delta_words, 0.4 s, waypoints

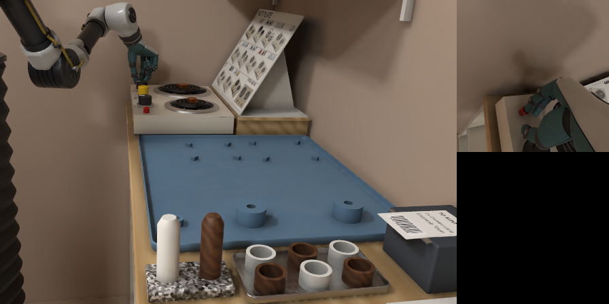R -265 277 1512, 0 100 1, 46 -1 89, 19, tips 15 29 124, 24 63 125, 6 65 125, -10 40 66, -21 39 60. Base. Camera 369, 2 32 95, 100 -6 0

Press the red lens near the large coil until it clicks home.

R left 1 down 28 near 3 tipnear 1 open 1t500500500i500502501m500500500r500500500l500500500 B500500500
